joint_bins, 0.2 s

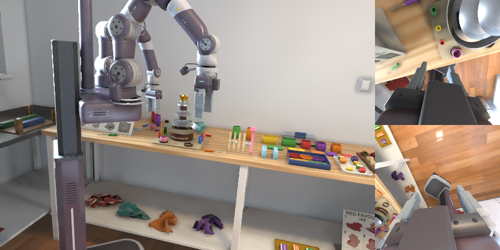R joints 46 -4 32 107 0 45 0, 277 -408 1136, 0 1 -100, -71 -70 0, 94. L joints 23 0 63 93 3 23 -4, 335 303 985, 1 -2 -100, 38 -93 2, 53. Torso joints 821. Base. Camera -193 -1256 1337, 42 87 -25, 90 -42 6

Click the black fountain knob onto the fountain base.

128 128 130 127 128 127 128 255 148 114 115 139 126 143 129 144 130 128 128 128
